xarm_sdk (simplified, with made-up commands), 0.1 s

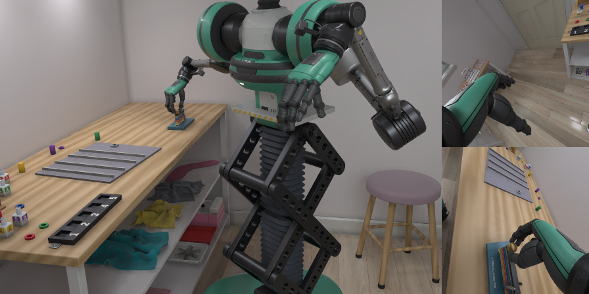R -91 -731 86, 0 -1 -100, 100 5 0, 18, tips 15 31 124, 24 63 125, 6 64 125, -10 40 64, -21 39 58. L 322 403 333, 0 0 -100, -100 0 0, 96, tips 15 12 123, 21 -106 124, 4 -106 125, -13 -107 122, -28 -104 102. Base. Camera 1011 1027 576, -58 -75 -31, -79 62 -4
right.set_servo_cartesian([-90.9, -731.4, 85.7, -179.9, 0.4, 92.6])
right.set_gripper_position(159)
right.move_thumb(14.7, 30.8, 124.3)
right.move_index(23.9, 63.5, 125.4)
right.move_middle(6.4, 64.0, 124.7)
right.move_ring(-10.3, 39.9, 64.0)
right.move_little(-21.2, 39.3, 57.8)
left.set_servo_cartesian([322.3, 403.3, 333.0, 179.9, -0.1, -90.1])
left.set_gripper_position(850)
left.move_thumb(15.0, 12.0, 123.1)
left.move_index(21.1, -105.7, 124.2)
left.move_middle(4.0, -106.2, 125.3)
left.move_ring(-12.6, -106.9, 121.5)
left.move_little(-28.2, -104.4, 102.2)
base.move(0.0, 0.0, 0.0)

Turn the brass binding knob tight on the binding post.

right.set_servo_cartesian([-91.4, -730.5, 84.4, -180.1, 0.5, 68.7])
right.set_gripper_position(26)
right.move_thumb(15.9, 42.4, 121.3)
right.move_index(22.9, 58.1, 123.7)
right.move_middle(6.3, 60.2, 123.6)
right.move_ring(-10.3, 39.9, 61.1)
right.move_little(-21.1, 39.3, 56.3)
left.set_servo_cartesian([321.6, 404.1, 332.9, 179.9, -0.1, -90.1])
base.move(0.1, 0.0, 0.0)
